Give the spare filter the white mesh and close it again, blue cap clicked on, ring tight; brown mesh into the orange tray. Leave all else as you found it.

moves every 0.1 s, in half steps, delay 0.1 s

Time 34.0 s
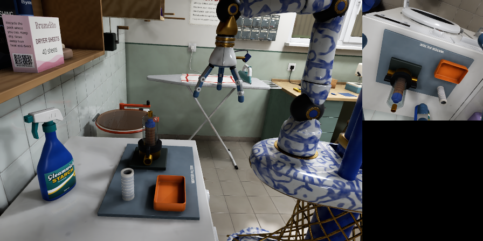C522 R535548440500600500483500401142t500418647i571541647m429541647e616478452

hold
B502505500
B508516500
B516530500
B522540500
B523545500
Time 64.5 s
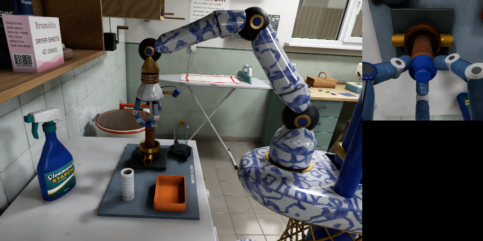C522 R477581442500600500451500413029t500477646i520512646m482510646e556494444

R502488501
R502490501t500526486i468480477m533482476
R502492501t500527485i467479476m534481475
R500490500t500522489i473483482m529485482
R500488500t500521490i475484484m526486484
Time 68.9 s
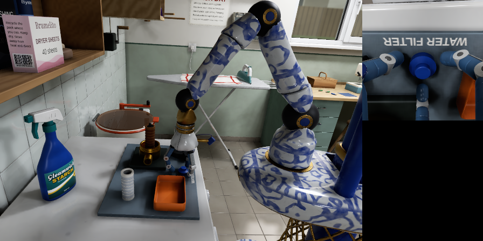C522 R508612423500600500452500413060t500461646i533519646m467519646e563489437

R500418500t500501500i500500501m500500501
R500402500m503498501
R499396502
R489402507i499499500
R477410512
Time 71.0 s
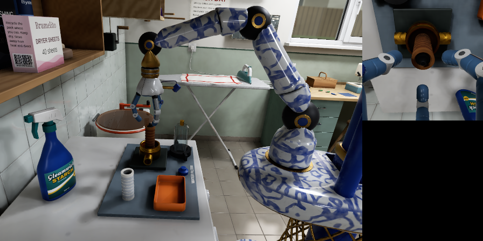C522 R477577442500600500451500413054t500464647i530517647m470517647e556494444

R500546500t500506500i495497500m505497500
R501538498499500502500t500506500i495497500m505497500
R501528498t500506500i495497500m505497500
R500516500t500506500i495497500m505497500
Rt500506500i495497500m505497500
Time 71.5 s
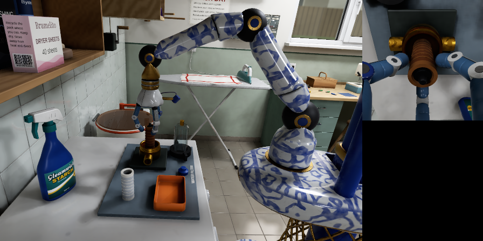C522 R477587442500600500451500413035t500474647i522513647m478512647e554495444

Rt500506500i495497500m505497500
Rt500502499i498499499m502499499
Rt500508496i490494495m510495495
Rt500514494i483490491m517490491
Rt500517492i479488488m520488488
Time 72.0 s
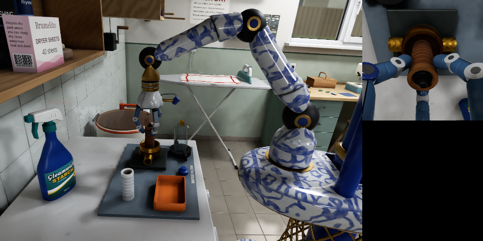C522 R477587442500600500451500413030t500477647i520512647m481511647e554495444

Rt500512495i485491492m514492493
hold
R500490500
R500476500
R500454500
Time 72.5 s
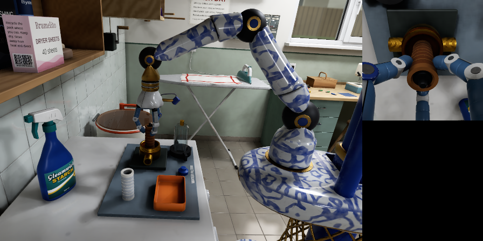C522 R477586442500600500451500413029t500477646i519512646m482511646e555495444

R500434500
R500412500
R500396500t500513495i484489492m515491493
R502402497t500515493i482487490m517490491
R504422489t500516493i480486489m519489490
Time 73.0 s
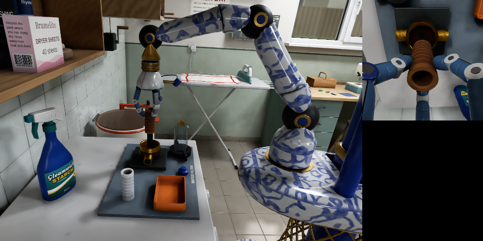C522 R478563442499600500451500413029t500477646i520512646m482511646e559492443

R511452472m519489489
R521480452
R532500428t500514494i484488491m515491492
R539508407t500512495i486490493m513493494
R542516398i485489492
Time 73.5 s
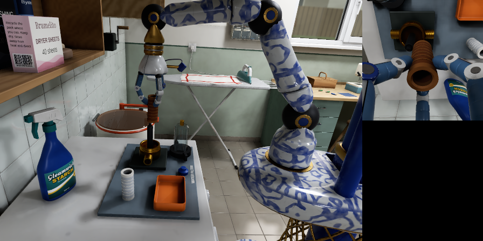C522 R484558427499600500451500413029t500477646i520511646m482511646e565488437

R543524396t500514494i483488491m515491492
R543536400t500516493i481487489m517489491
R540548405t500517492i479487488m519489489
R537564415m519489490
R534578425
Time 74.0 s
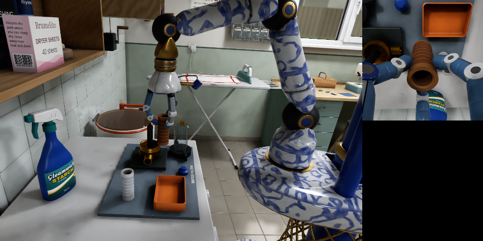C522 R493567404499600500451500413028t500477646i520511646m482511646e569486430

R527586437i480486488m518489490
R523586448
R516572463
R512552475500500500500
R506530485
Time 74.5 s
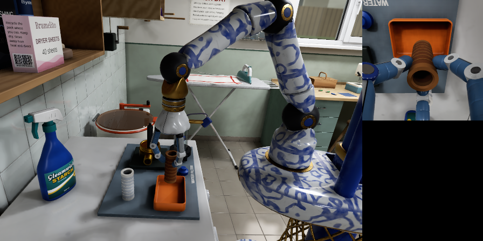C522 R499587390500600500451500413028t500477646i520511646m482511646e563489426

Rt500516493i481486489
Rt500512495i486489492m512492494
hold
R502500501
R500510500
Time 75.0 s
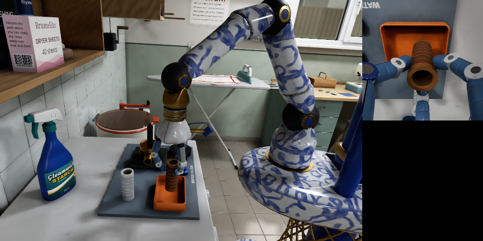C522 R500590389500600500451500413029t500477646i520511646m482510646e563489425

R500522500
R500534500
R502540501
R502536501
R500526500i485489492m513492494
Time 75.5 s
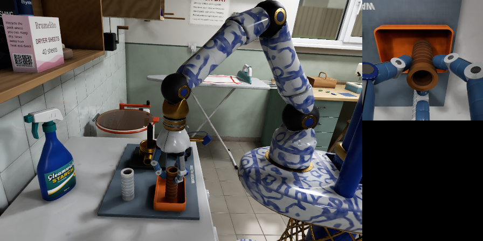C522 R500598389500600500451500413029t500477646i520511646m482510646e559491425

R500514500m512493494
hold
Rt500514495i484489492m514492493
Rt500515493i482488490m516490491
Rt500515494i483488491m516490492
Rt500507498i492494497m507496497
R500500500t500499500i501500500m499500500
Rt500499500m499501500
Rt500498500i501501500m499501500
Rt500498500i502501500m498501500
Rt500496500i503502500m497502500
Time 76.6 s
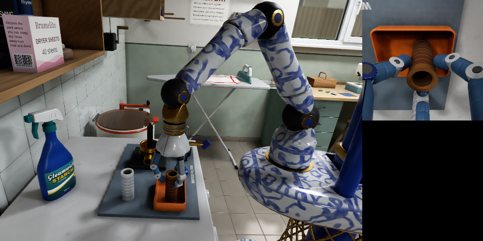C522 R500600389500600500451500413034t500474647i522512647m480512646e558492424

Rt500491500i508505500m491505500
Rt500491500i508505500m490505500
R499492502t500499500i502501500m497502500
R500474500t500497500i504502500m496502500
R500456500t500497500i503502500m497502500
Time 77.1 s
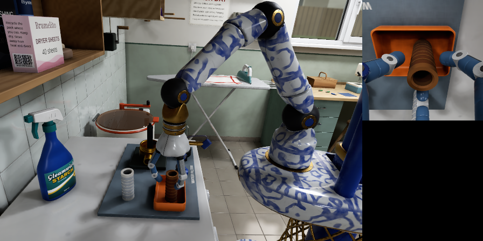C522 R500598389500600500451500413050t500467647i529516647m472516646e559491425

R495446501
R483450502
R462466501
R440486500
R417498501
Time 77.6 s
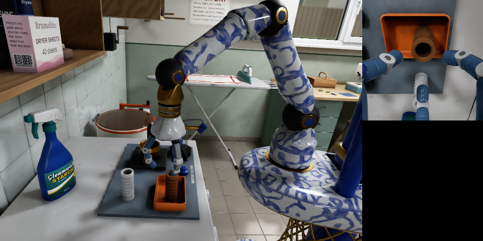C522 R490588389500600500451500413058t500463647i532519647m468518646e558492425

R402504502
R400506502
R408506503499500502500
R432504502
R455502502499500502500
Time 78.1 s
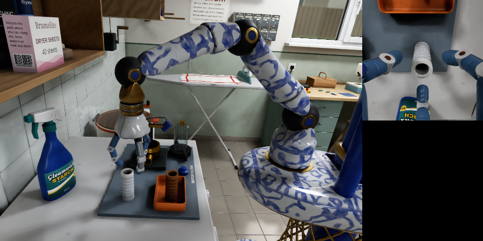C522 R469589389501600500451500413058t500463647i532519647m468518646e542506423

R478502501
R493500500
hold
hold
R503516499t500505500i496498500m503498500
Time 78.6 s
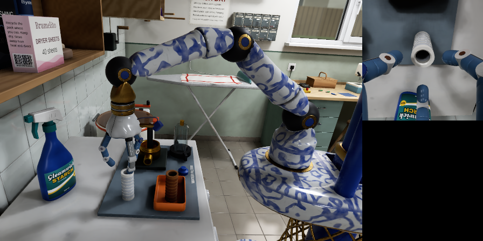C522 R467589390500600500451500413058t500463647i532519647m468518646e540508422

R507530500t500506500i496497500m504498500
R507542500t500506500i496497500m504498500
R504544500t500506500i496497500m504498500
R500538500t500506500i495498500m504498500
R500526500t500506500i495498500m504498500
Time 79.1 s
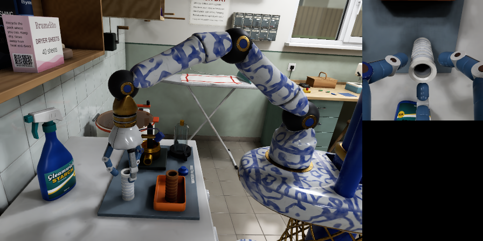C522 R468599389500600500451500413043t500472647i526515647m474515646e539510422

R500512500t500506500i495498500m504498500
Rt500506500i496497500m504498500
Rt500506500i496497500m504498500
Rt500506500i495497500m504497500
Rt500503499i496498499m503498499
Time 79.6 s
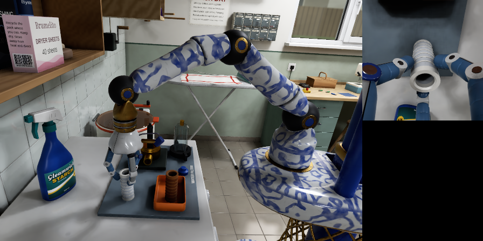C522 R468600389500600500451500413031t500480648i521512647m478513647e538510422

Rt500509495i488493494m511493495
Rt500515492i481489489m518489490
Rt500516492i480487488m520488489
R500498500m520489490
R500486500i481488489m520490490
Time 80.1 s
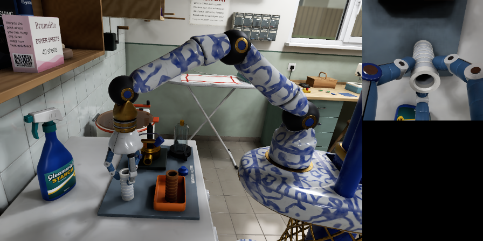C522 R468600389500600500451500413028t500481646i519512646m479512646e538510422

R500474500
R502458501
R501444503
R503424515
R504414530
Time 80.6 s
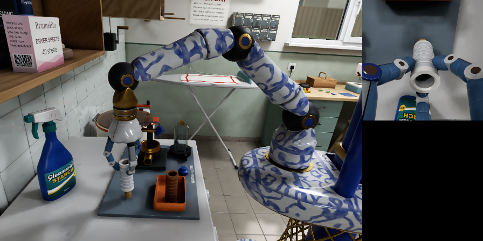C522 R468588390500600500451500413028t500481646i519512646m479512646e542507423

R508414551
R512424567
R515432578
R517436583
R515438587
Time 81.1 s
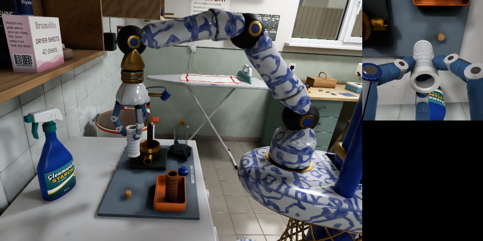C522 R471568408500600499451499413028t500481646i519512646m479512646e550498431

R515442587
R516452592
R517466595m520491490
R517484595
R515498587
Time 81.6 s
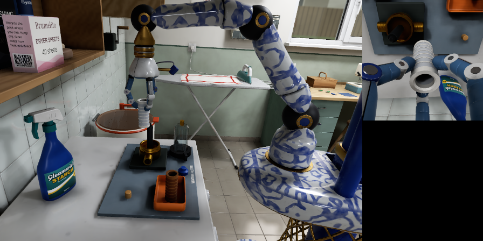C522 R476558432500600499451499413028t500481646i519512646m479512646e557493440

R511504569
R508506546
R505504524
hold
hold
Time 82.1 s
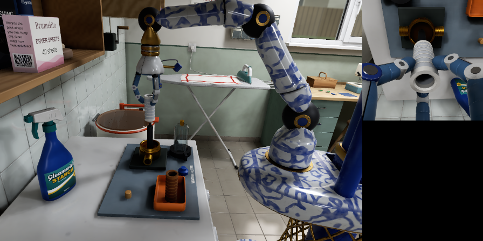C522 R477559442500600500451500413028t500481646i519512646m479512646e559492443

hold
R500514500
R501528503
R501536503
R502536501
R501542498
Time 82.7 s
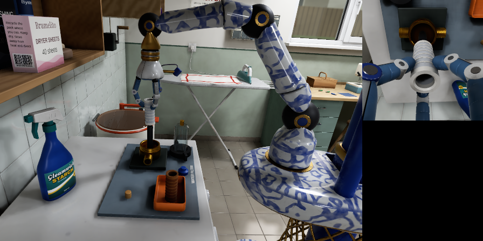C522 R477565443500600500451500413028t500481646i519512646m479512646e559492443

R500550500
R500566500
R502576501
R500570500
R500558500
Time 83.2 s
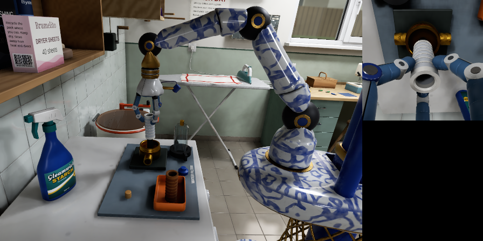C522 R478581443501600500451500413028t500481646i520511646m479512646e555495445

R501538498
R498524499
R498510499
hold
hold
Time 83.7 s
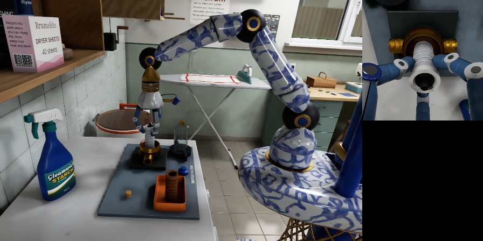C522 R478588443500600500451500413028t500481646i520511646m480512645e554496445

Rt500508496i489494495m510495496
R500500500t500501500i499500500m501500500
Rt500499500i501500500m499500500
Rt500499500i501501500m499501500
Rt500498500i501501500m498501500
Rt500498500i502501500m498501500
Rt500489500i507505500m492505501
R500498500t500495500i501501500m498501501
R500482500t500494500i504503500m494503501
